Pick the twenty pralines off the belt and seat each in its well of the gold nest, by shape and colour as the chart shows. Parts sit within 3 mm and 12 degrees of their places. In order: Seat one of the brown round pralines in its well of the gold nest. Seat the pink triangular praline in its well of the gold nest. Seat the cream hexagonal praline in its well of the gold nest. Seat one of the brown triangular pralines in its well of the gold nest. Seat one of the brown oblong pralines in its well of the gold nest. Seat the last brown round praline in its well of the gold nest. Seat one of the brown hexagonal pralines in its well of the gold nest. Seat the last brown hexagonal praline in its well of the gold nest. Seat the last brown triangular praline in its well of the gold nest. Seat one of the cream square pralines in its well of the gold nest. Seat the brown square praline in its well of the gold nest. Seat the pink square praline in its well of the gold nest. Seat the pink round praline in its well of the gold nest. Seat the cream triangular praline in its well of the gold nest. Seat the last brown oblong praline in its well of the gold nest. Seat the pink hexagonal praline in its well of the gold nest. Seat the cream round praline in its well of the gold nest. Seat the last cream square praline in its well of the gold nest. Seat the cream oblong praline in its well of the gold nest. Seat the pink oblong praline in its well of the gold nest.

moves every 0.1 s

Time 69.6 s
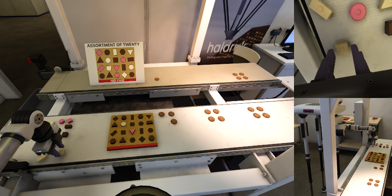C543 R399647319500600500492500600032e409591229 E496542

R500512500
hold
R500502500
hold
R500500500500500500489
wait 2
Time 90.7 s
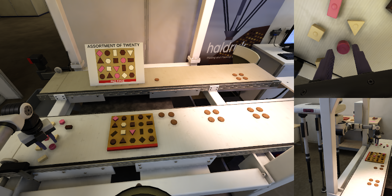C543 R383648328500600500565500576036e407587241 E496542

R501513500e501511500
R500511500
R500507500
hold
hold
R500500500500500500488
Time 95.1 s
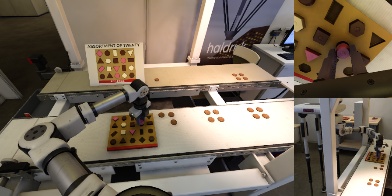C543 R491647359500600500565500576026e424589298 E496542

R500511500500500500506
R500508500
hold
hold
R500498500
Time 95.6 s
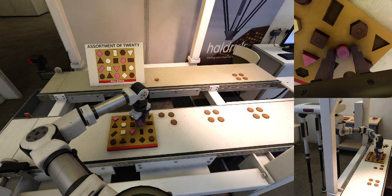C543 R491650359500600500565500576032e424591298 E496542

R500490500
R498483500500500500504e499496499
R491484499e496495495
R482490497500499500500e491495488
R470495495500497500500e486497479
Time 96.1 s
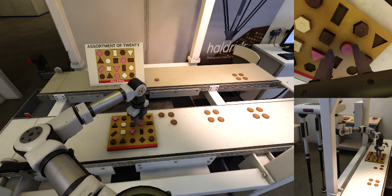C543 R487644359500600500565500576036e422588296 E496542

R459495493500497500500e484498473
R450496492500497500500
R446497491500496500500
R444498491500496500500
R444498490500496500500
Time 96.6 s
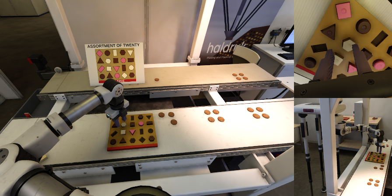C543 R462642355500600500560500580036e413587278 E496542

R444498490500496500500
R444499490500496501500e492500471
R444500490499496501500e493500472
R444501490499496500500e495501476
R443501491500496500500
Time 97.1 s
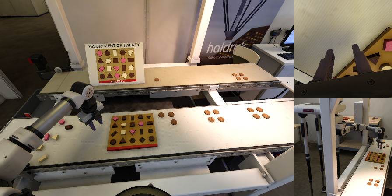C543 R432642350500600500554500584036e409586263 E496542

R444501491500496500500
R444502490500496501500
R444502490500496501500
R444503490500496501500
R445504491500496500500
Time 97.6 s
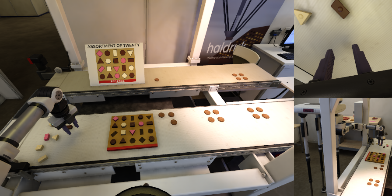C543 R402643345500600500548500588036e407586255 E496542

R450505491500496500500
R457506492500497501500
R469508495500498501500
R479508497
R489506498
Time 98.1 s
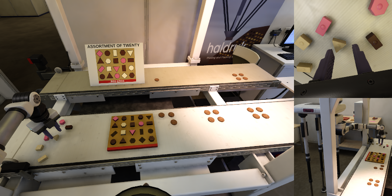C543 R382646342500600500543500590036e407586255 E496542

hold
hold
hold
R501505500
R501510500
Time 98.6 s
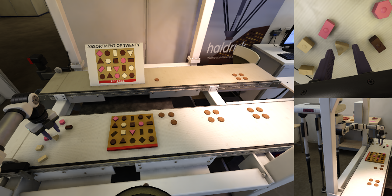C543 R382647342500600500543500590036e407587255 E496542

R501512500
R500511501
hold
R500502500
hold
R500500500500500500488
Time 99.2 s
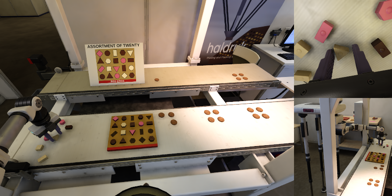C543 R382652342500600500543500590036e408589255 E496542

hold
hold
hold
hold
hold
R500494500500500500496e500502500
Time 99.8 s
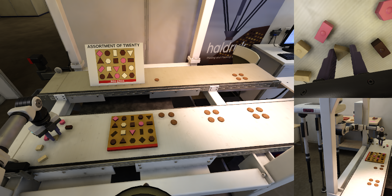C543 R382652342500600500543500590027e408589255 E496542

R500484500e500496497
R504479501500501500500
R511483503500502500500
R522489506500503500500
R533493509500504500500
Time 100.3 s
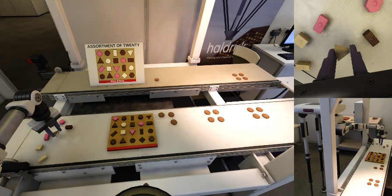C543 R387644343500600500546500589027e407586255 E496542

R541494511500505500500
R547495513500506499500
R550495514500506499500
R552496514500506500500
R552497514500506500500
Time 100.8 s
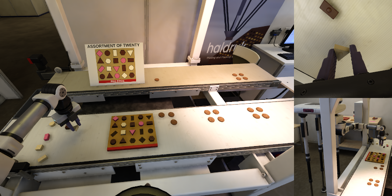C543 R411641349500600500554500584027e408585259 E496542

R551498514500506499500e503502517
R551498514500507499500e504503520
R551498514500507500500e505504522
R551499514500506500500e507502527
R551500514500506499500
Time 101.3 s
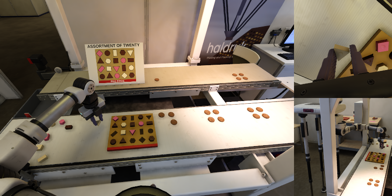C543 R438640356500600500564500577027e410585270 E496542

R551500514500506499500
R551500514500506500500
R551501514500507500500
R551502514500507500500
R551502514500506500500
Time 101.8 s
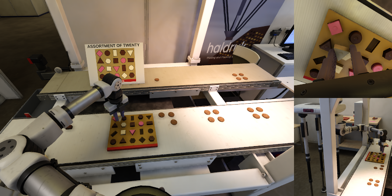C543 R462641363500600500572500570027e417585287 E496542

R551502514500506500500
R551503514500506499500e522506533
R551504514500506499500
R548504512501506500500
R542505511501505500500
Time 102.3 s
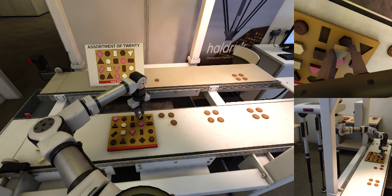C543 R492643370500600499580500560027e429587305 E496542

R533505509500504500500
R524507507500503500500
R515506504500502500500
hold
hold
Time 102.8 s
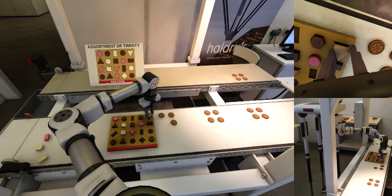C543 R503646373500600499582500557027e437588312 E496542

hold
hold
R500504500
R500508500
R500512500
